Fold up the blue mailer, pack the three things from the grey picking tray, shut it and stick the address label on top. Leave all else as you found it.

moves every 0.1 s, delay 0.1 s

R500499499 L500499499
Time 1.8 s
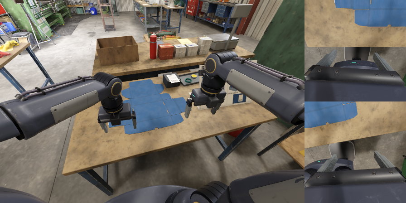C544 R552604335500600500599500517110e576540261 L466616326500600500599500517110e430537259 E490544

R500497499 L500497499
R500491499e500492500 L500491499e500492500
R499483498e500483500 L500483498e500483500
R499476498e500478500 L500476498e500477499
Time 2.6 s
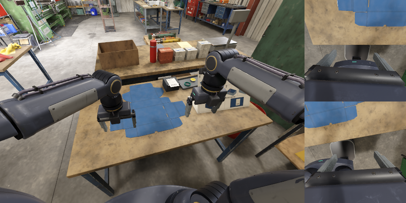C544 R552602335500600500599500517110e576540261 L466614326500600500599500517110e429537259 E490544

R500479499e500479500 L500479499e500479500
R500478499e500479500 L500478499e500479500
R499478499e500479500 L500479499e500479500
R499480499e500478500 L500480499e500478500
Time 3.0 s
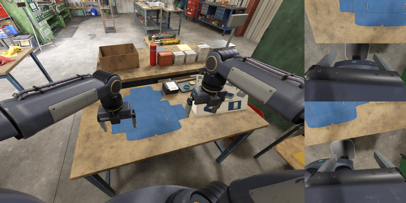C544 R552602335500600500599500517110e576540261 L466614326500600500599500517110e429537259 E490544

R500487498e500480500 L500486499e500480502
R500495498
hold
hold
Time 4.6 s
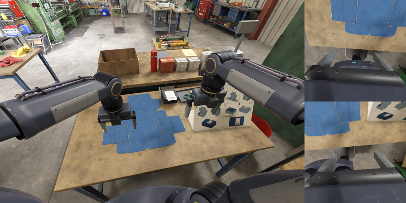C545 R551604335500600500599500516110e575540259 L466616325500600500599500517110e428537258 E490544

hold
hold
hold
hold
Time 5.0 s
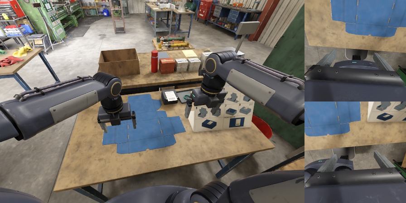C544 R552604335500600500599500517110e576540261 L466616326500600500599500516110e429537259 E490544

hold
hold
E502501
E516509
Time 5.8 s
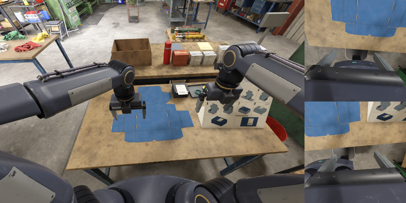C549 R566602327500600500600500502110e580538250 L481614330500600500600500502110e434536270 E498549

hold
hold
hold
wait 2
R495520507 L493515505
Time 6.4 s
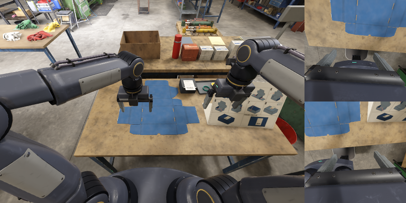C550 R569602326500600500600500499110e580538248 L483614331500600500600500499110e435535272 E500550

R491540515 L487531511
R488551520 L484540515
R488550520 L484539515
R488550519 L483539514
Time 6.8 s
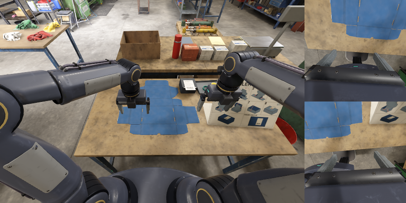C550 R566618332500600500600500499110e578537260 L479626336500600499600500499110e437537278 E500550

R489549519 L484538514
R488549519501499500500 L484538513
R488549520 L484538514501499500500
R488550520 L485539514
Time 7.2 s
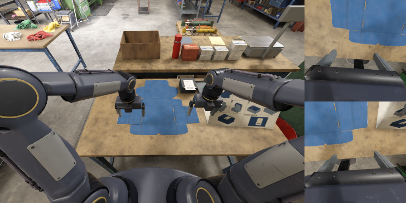C551 R561638340500600500600500500110e574539278 L472643342500600499600500499110e440540288 E500550

R487549519 L489539515
R485549519 L496541516
R483547519 L504542517
R482547520 L512545518
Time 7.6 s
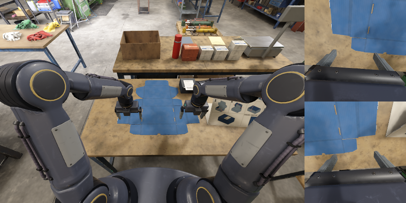C551 R555659349500600500600500500110e569547297 L469660349500600500600500500110e444547301 E500550

R482544518 L517543518
R488527511 L512527511
L505510504
R499498499
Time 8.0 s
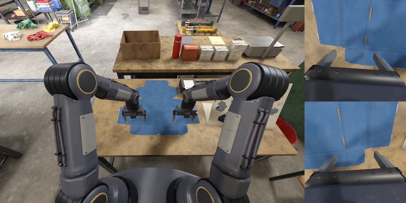C551 R549674354500600500600500500110e565554307 L474674354500600500600500500110e450555310 E500550

hold
hold
hold
hold
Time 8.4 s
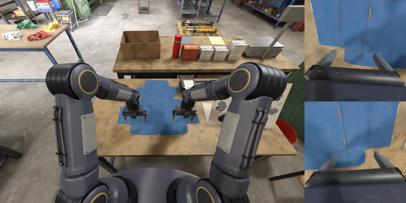C551 R549674355500600500600500500110e565554308 L474674355500600500600500500110e450555310 E500550

L500498499
hold
hold
hold
R498509490 L501509490500500499500
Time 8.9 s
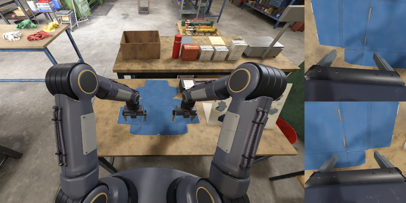C551 R549674355500600500600500500110e565554308 L474674355500600500600500500110e450554310 E500550

R496519481500500501500 L502519481500500498500
R495524477500500502500 L503524477500500498500
R495522479500500502500 L503522480500500498500
R496519487 L503519487
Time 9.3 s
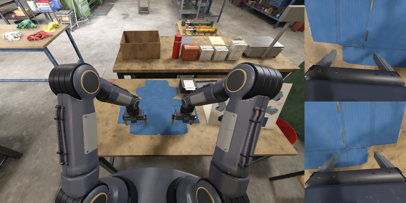C551 R548681348498600500600502500110e564556310 L475681348502600500600498500110e452557312 E500550

R497516494 L502516493
R499509498 L501509498
hold
hold
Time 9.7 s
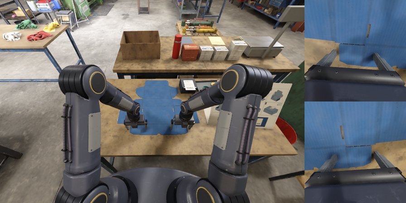C550 R547686346497600501600503500109e563558313 L476686346502600500600498500110e454559315 E500550

R497503499 L503502499
R494502499 L506502499
R492502499 L509501499
R491501499 L509500499
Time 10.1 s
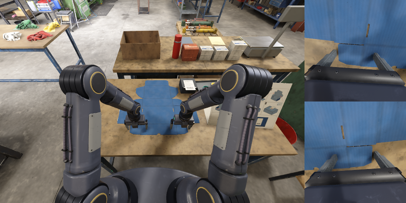C550 R545686346497600500600503500109e562558313 L477686346502600500600498500110e455558315 E500550

R494500498500500501500 L506499500
R494498498 L503498499500500498500
R484498496 L492497497
R472498494500500501500 L481497495
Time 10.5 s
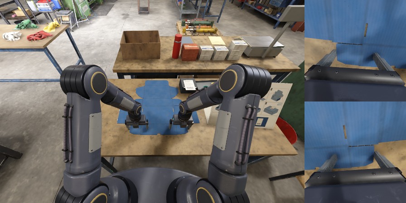C551 R542685345497600500600503500110e560557312 L474685345503600500600497500110e453558314 E500550

R465497493 L473497494
R467497493500500502500 L475497493500500498500
R477493496500500503500 L485493495500500497500
R488489498500499505500 L497489498501500496500
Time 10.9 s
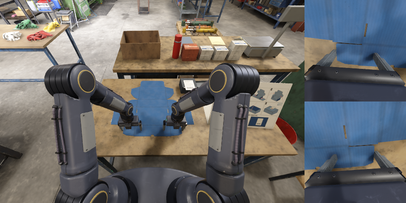C551 R533685343497600500600503500110e554556312 L466684343504600499600496500110e445556312 E500550

R493484500500499507500 L504484500501500494500
R493481500500500508500 L507481500500500492500
R491478500501500510500 L508478500500500490500
R489477499501500511500 L510478500500501489500
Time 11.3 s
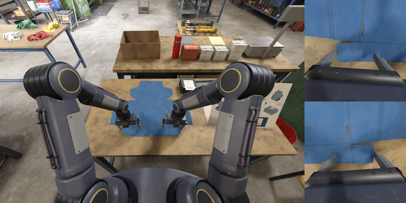C551 R531676343486599500599514500110e562553308 L467676343515599500599485501110e437553307 E500550

R487477499500499511500 L513478499500501490500
R488480499499499509500 L512479499501500491500
R504488499500500508500 L496487499501500492500
R522500499500500507490 L478500499500500493490
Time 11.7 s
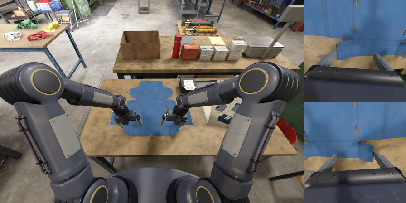C551 R529670343476597500597524500110e570552303 L469670343524597500597476500110e428551302 E500550

R525517499500500505500 L474517499500500495500
R517530500500500504480 L482530500500500497480
R506528500500500503500 L494528500500500497500
R499516500500500502470 L502516500500500497478
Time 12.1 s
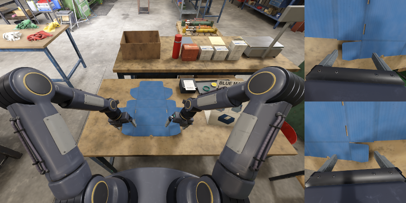C551 R537679343470595500595530500100e579558307 L461679343530595500595470500090e420558306 E500550

R493502498501500502500 L507502498
R490493498501500502484 L510494498500500498490
R489487499500500503500 L512487499500500497500
R486484500500500503490 L514484500500500497490
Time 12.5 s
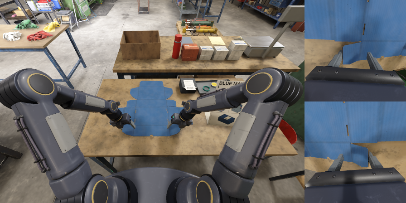C551 R533677343467594500594533500064e579558307 L465677343534594500594466500064e420558307 E500550

R484483500500500504500 L517482500501500496500
R480484499500500504490 L520484499500500496490
R479489499500500505500 L520489499500500495500
R478494499500500505495 L522494500500500495495
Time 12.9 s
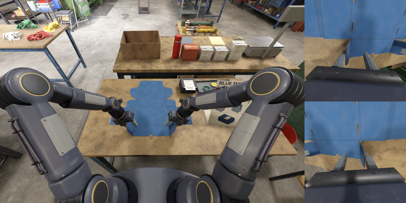C551 R525672343461592500592539500046e578556305 L473672343539592500592461500046e421556305 E500550

R478501498500500505500 L522501499500500495500
R477506499500500505500 L523506499500500495500
R480511499500500504500 L520511499500500496500
R483514499500500504500 L517514500501500496500
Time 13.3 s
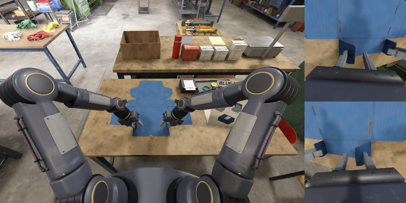C551 R516675343456590500590544500046e577560309 L482675343544590500590456500046e422560309 E500550

R488515498500500503500 L512514499501500497500
R492514499500500503500 L508513499500500497500
R496510499 L504510499
R499506499501500500500 L501506499501500501500
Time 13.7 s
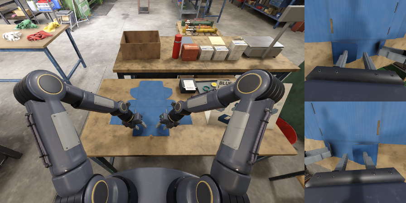C551 R513680343453588500588547500045e577565314 L485680343547588500588453500045e421565313 E500550

R504498499505500494500 L496498499505499507500
R510490498509501488496 L490490498509499512497
R514487498512502484500 L486487498512499515500
R517490499513502483488 L484490498513498516488
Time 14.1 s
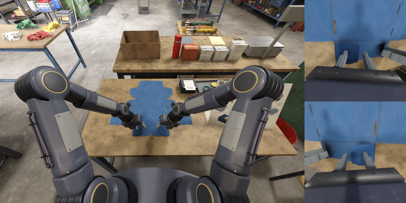C551 R517678343466593510594534503046e567556309 L481677343534593510594466497042e432556309 E500550

R520497500514503483500 L481497499514496517500
R522502500516505483489 L478503499515495518491
R524504500517505482500 L476505499516495518500
R524504500517505483490 L476505499516495517475
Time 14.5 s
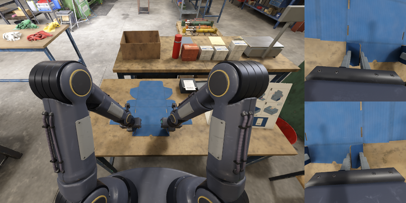C551 R525678343490594531599510502024e538548301 L473678343510594531599490498024e459548301 E500550

R514501501512503489476 L486501501511497511500
R504499500 L496500500
L500500500501499502500
R500500500499500499500 L500500499499500501500
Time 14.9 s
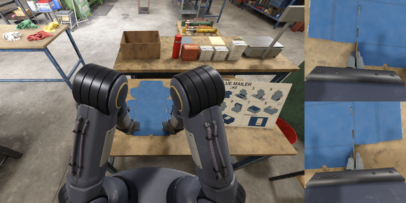C551 R529678343499591541600500500002e524550297 L470678343500592540600500500002e474549298 E500550

R500499501492500499500 L501499501493500501500
R499496504484500500500 L500497504485500500500
R500494506478500500500 L500495507478500500500
R500494508475500500500 L500494508475500499500
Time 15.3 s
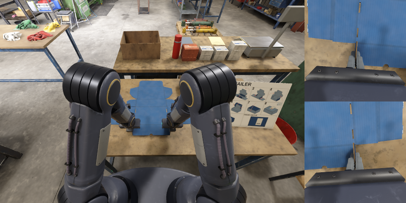C550 R528677345500597523600500500002e534548300 L470677345499597523600501500002e465548301 E500550

R500495509472500500500 L500495509472500499500
R500496509470501500500 L500496509471500499500
R500497509470501500500 L500498509470500500500
R500499509471500500500 L500499510471500500500
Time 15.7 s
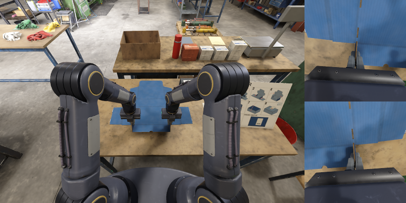C551 R529674349501599483600500500002e544556311 L470674349500599483600500500002e455555311 E500550

R500500509471500500500 L500501510471500499500
R500501508475500500500 L500502508475500499500
R499502504484500500500 L500502504484500500500
hold
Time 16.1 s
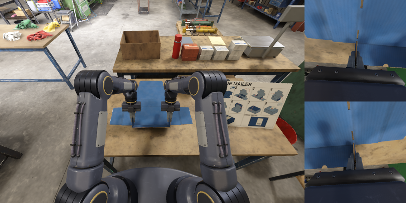C551 R529674352500587450600500500002e544572323 L470674352500587450600500500002e456571323 E500550

hold
hold
hold
R500500500500500500500 L500500500500500500500
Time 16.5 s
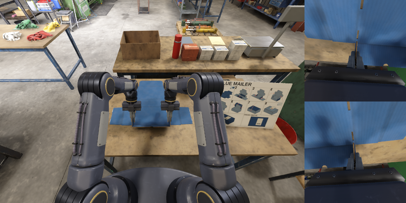C551 R529674353500587450600500501002e544572324 L470674352500587450600500500002e456571324 E500550

hold
R500500499 L500500499
hold
R500500498500500500523 L500500498500500500523
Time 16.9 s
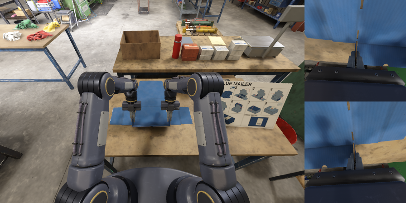C551 R529674353500587451600500501002e544572324 L470674353500587451600500500002e456571324 E500550

hold
hold
hold
hold
hold
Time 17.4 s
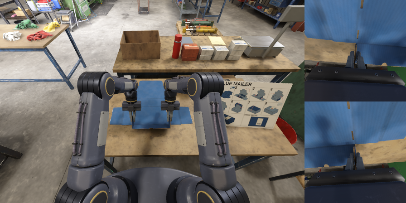C551 R529674353500587451600500501020e544572324 L470674352500587451600500500022e456571324 E500550

R500498500500500500503 L500498500500500500503
R500493504505500500500 L500493505505500500500
R500486510511500500516 L500486511511500500517
R501478512516500500500 L498478512515500500500
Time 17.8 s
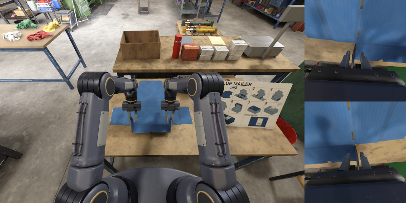C551 R529671355500590457600500500042e544568321 L470671354500590456600500500042e455568321 E500550

R503474510517500500530 L496474510517500500530
R507473511517500500500 L493474511518500500500
R508478515517500501531 L492478514517500500530
R508492531515500501500 L492492530515500499500
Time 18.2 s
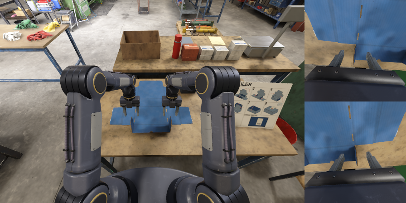C551 R530662359500597476600500500079e547556312 L468662359500597477600500500079e452556312 E500550

R506509546512500501518 L493508547512500499518
R505521558510500501500 L494521559510500499500
R504524560509500502507 L495524560509500499507
R503525551508500502500 L496525550508500499500
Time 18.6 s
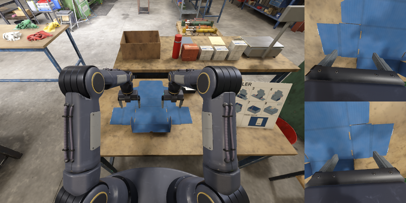C551 R533668382498600494600502500110e547566320 L465668382502600494600498500110e452566320 E500550

R503527541506501501500 L497527540506500499500
R501529529 L498529529
R501531521502500501500 L498531522502500499500
R500522512 L499522512
